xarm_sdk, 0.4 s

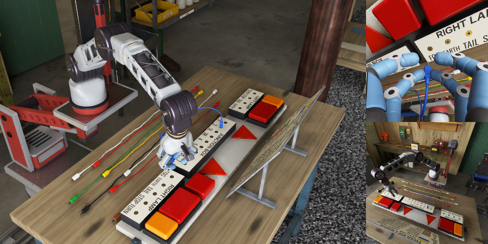R 932 -232 990, -16 16 -97, -43 -90 -8, 20, tips 18 -18 131, 18 18 131, -18 11 144, -18 -11 144. Base. Camera 1449 -960 1807, -45 67 -60, 83 56 1
arm.set_servo_cartesian([932.3, -231.7, 990.2, -175.5, 12.7, -24.8])
arm.set_gripper_position(132)
arm.move_thumb(18.4, -17.8, 130.7)
arm.move_index(18.4, 17.7, 130.6)
arm.move_middle(-18.4, 11.3, 143.9)
arm.move_ring(-18.4, -11.0, 144.4)
base.move(0.0, 0.0, 0.0)

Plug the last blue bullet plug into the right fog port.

arm.set_servo_cartesian([933.0, -231.0, 964.1, -177.9, 15.8, -24.5])
arm.set_gripper_position(130)
arm.move_index(18.4, 17.9, 130.7)
arm.move_middle(-18.4, -7.4, 134.2)
arm.move_ring(-18.4, 7.5, 134.7)
base.move(0.1, -0.1, 0.0)
